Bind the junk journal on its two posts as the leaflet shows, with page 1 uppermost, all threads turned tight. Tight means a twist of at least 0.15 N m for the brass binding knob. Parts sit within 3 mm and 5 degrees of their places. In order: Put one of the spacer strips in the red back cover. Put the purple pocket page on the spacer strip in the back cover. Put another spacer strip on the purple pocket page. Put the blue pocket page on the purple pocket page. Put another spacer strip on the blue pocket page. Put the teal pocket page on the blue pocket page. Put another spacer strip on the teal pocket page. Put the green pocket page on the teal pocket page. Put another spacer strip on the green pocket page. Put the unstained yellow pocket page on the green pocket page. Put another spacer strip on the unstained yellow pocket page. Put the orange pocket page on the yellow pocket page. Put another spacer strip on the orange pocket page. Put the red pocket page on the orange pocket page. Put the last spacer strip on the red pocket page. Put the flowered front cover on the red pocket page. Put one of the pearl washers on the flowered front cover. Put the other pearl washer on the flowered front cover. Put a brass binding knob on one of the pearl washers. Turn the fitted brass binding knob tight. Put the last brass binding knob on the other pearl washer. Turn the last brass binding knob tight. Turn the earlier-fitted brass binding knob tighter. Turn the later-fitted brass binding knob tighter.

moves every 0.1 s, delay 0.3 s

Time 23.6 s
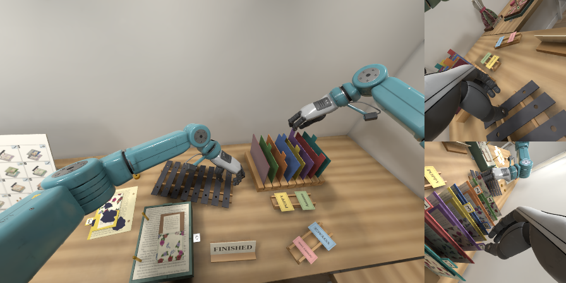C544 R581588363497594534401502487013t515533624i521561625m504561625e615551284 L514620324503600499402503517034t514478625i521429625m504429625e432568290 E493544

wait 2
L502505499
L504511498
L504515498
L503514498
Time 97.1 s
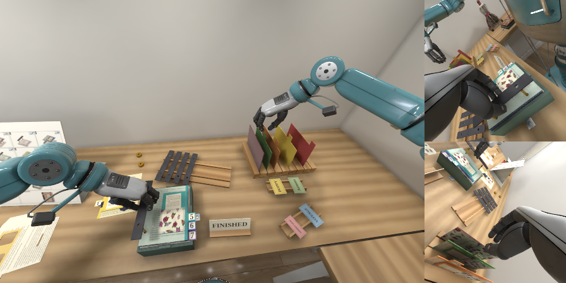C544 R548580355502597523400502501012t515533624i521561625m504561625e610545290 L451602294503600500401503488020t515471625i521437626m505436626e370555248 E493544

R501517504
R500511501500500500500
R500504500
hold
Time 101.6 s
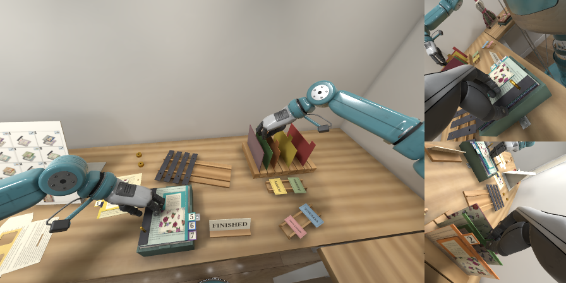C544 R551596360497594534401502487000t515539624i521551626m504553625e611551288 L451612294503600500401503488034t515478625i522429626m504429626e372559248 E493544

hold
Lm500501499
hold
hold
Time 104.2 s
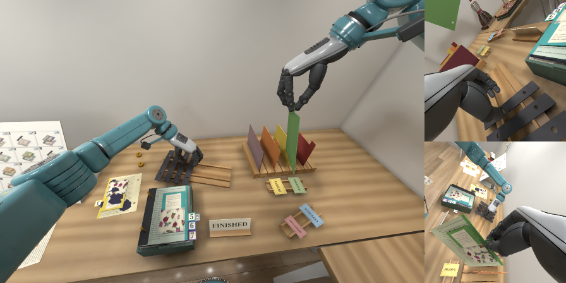C544 R548545329508598484407513535000t515540624i521551626m504552625e613528287 L476620346503600499402503518034t515478624i522428625m504429625e424563290 E493544

R489510475477523497500
R488513477478523497500
R487516479478524498500
R486519482478524498500
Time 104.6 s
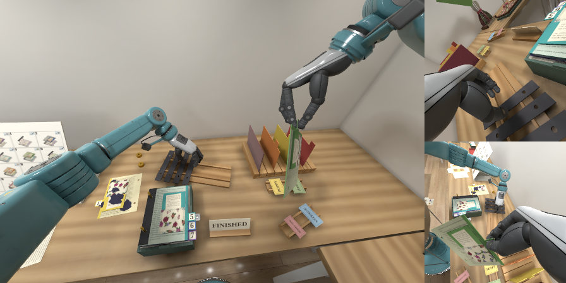C544 R545547314500587451424532557000t515540624i521551626m504552625e615528284 L476620346503600499402503518034t515478624i522428625m504429625e425564290 E493544

R484521484478523498500
R482523487478523498500
R481525489478523497500
R480528491478524497500e502509499
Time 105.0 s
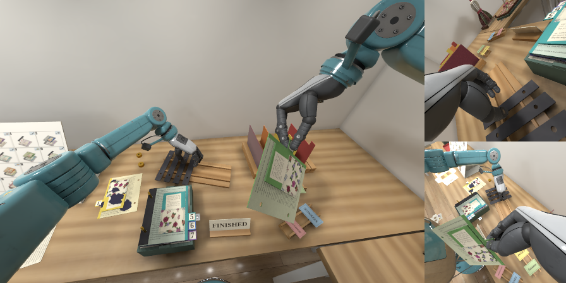C544 R538553304481567428448555565000t515540624i521551626m504552625e617531283 L476620346503600499402503517034t515478624i522428625m504429625e424564290 E493544

R478531493478524498500e501509500
R477533496478523498500
R475535498478523497500
R473538501478523497500
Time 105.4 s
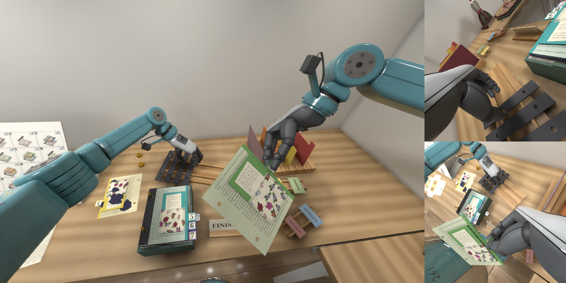C544 R529563298457543421472577557000t515540624i521551626m504552625e618535282 L476620346503600499402503517034t515478624i522428625m504429625e424564290 E493544

R471540503479524498500
R471541505479523498500
R471541506480522497500
R473539506484517497500e482516514
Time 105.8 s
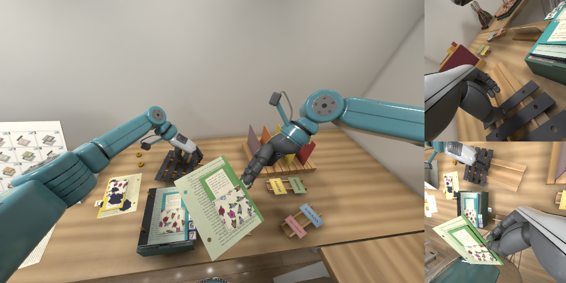C544 R517577297432519429491593534000t515540624i521551626m504552625e616541285 L476620346503600499402503518034t515478624i522428625m504429625e424563290 E493544

R477536504490512499500e483515512
R483529502495506499500
R489521500
R494511500
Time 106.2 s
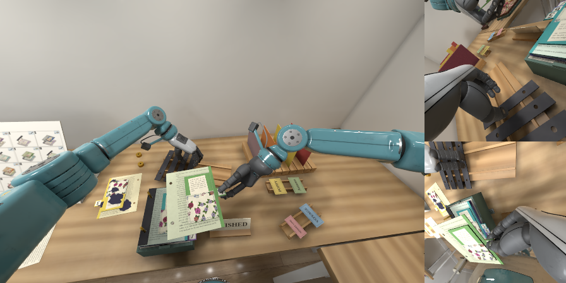C544 R504594301414505450501600507000t515540624i521551626m504552625e609549290 L476620346503600499402503517034t515478624i522428625m504429625e424563290 E493544

hold
R500500500501501500500
hold
hold
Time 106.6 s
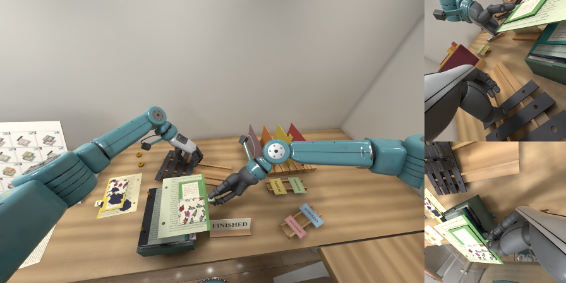C544 R499603301411503454502600502000t515540624i521551626m504552625e604554293 L476620346503600499402503517034t515478624i522428625m504429625e424563290 E493544

R495499499499500499500
R489499498498501498500
R483500497497501497500
R479500496497501497500
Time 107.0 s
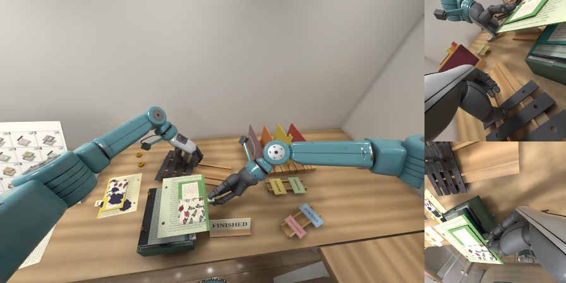C544 R499603301411503455502600503000t515540624i521551626m504552625e604554293 L476620346503600499402503517034t515478624i522428625m504429625e424563290 E493544

R478500497
R480500498
R483501498
R487501499
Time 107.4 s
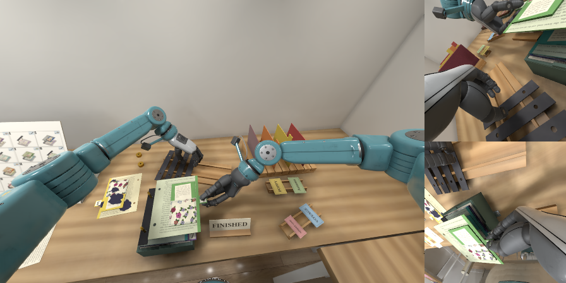C544 R492603300410505456506600499000t515540624i521551626m504552625e599553297 L476620346503600499402503517034t515478624i522428625m504429625e424563290 E493544

R493501499
hold
R500500500
hold
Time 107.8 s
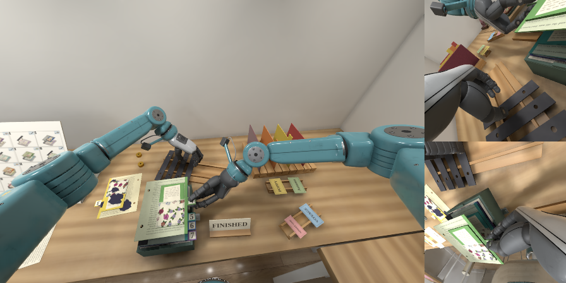C544 R485604299410505456506600499000t515540624i521551626m504552625e593554301 L476620346503600499402503517034t515478624i522428625m504429625e424563290 E493544

hold
R500503500
R500505501
R500506501
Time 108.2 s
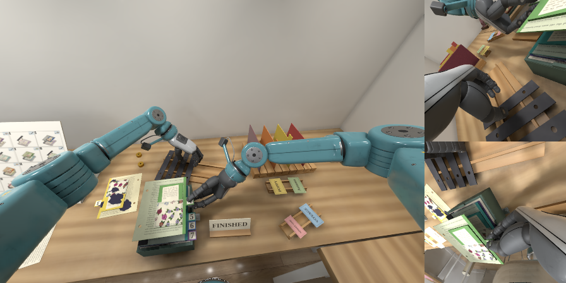C544 R484604299410505456506600499000t515540624i521551626m504552625e592554301 L476620346503600499402503517034t515478624i522428625m504429625e424563290 E493544

R500505500
R500503500
R501502500
R500501500
